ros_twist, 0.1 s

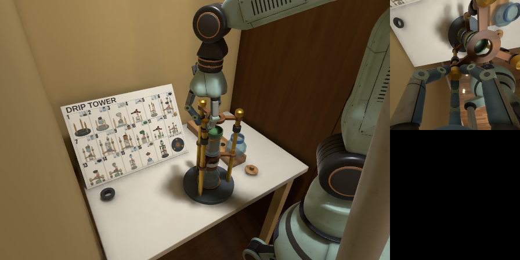R 307 80 317, 0 0 -100, -88 -47 0, 21, tips 0 -18 146, 16 9 147, -16 9 146. Base. Camera 15 539 659, 48 -67 -56, -80 -60 4

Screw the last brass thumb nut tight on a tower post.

twist: {linear: {x: 0.000, y: 0.000, z: 0.000}, angular: {x: 0.00, y: 0.00, z: 0.63}}
gripper: {position: 0.025}
thumb: {thumb_x: 0.000, thumb_y: -0.023, thumb_z: 0.001}
index: {index_x: 0.022, index_y: 0.012, index_z: 0.001}
middle: {middle_x: -0.013, middle_y: 0.020, middle_z: 0.002}
cmd_vel: {linear: {x: 0.000, y: 0.000}, angular: {z: 0.00}}
